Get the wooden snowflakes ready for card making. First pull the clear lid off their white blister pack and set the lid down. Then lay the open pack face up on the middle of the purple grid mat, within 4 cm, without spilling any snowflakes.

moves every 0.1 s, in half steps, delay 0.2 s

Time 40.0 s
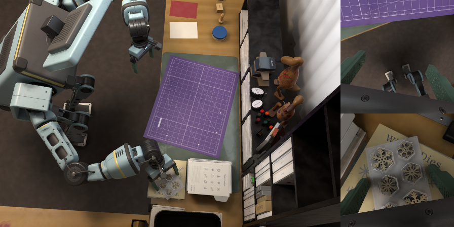C569 R506884312532585459421500439102e416850313 L479847439508597479441487420104e455816522

R500508500500500500496
hold
R501508502503500501496
hold
R501508502500498500496
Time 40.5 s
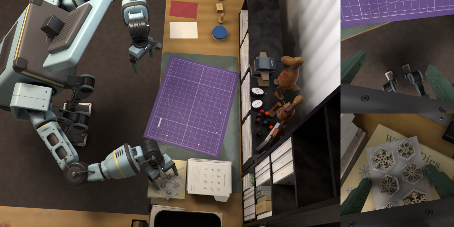C569 R506884312532585459420500439095e416850313 L479847439508597479441488420104e455816522

R501508502500498500505
hold
hold
R492486503 L506504500499504498500
R488470507503494501500 L511506500497508499500
R491470516500482500500 L511508500497508499500
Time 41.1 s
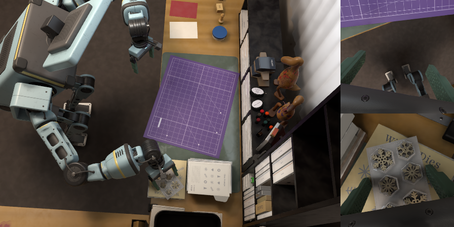C569 R506884312532585459421500439094e416850313 L479847439508597479441488420104e455816522

R493486528500470500500 L513508500497510497500
R495496532500464500500 L519512499496512495500
R498496535500464500500 L522512501494514496500
R499496537500464500500e483494489 L522512502494516496500
R499498539500462500500e486492490 L522514502494518496500
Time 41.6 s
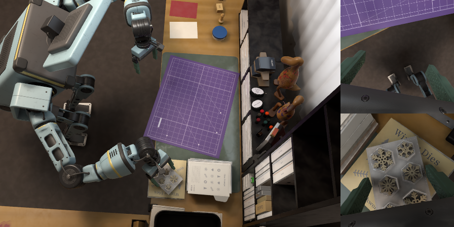C569 R504879318539586466435500424094e412848310 L482849439509597475434487426104e456819523

R498498541500462500500 L522514501494518496500
R499498543501464502500 L523514500494516496500
R500498545501464502500 L523514500494516496500
R502500546500464500500 L522514501494516496500
R503500548502464499500 L522514501494516496500
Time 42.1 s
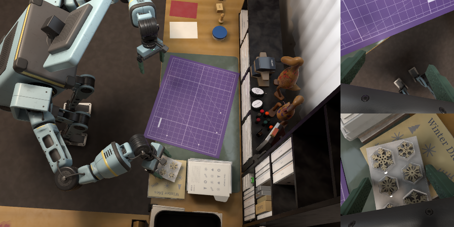C569 R503878329548586482465500406094e409847308 L488853439508595468422486439104e456824525

R502500552502464499500 L522514501494518496500
R502498552500464500500 L523514500496518495500
R503498554500462500500 L522514501496516495500
R504500556500462500500 L522514501494516496500
R504502558500464500500e516498509 L522514501494516496500
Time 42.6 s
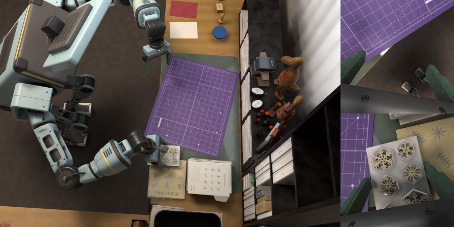C569 R504878342551586499499500400094e409848309 L495857440505593463413486453104e457829525

R508500561502464499500 L523514500494516496500
R508498561502464499500 L522514501494516496500
R507502564500464500500 L522514501494516496500
R507502566500464500500 L522514501494516496500
R508500567500464500500 L522514501494518496500
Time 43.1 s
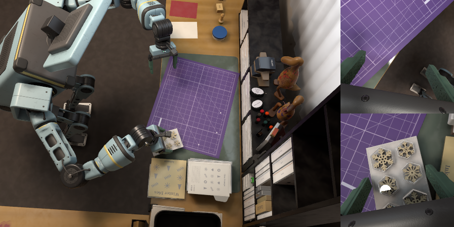C569 R506878359548586518535500406094e414849312 L501860440503590457406488468104e458834524

R509500569500464500500 L522514501494518496500
R510500573500464500500 L522512501494516496500e500506494
R512502572500464500500 L522514501496516495500
R513502574500464500500 L522514501496516495500
R511502577502464499500e542500544 L522514501494516496500
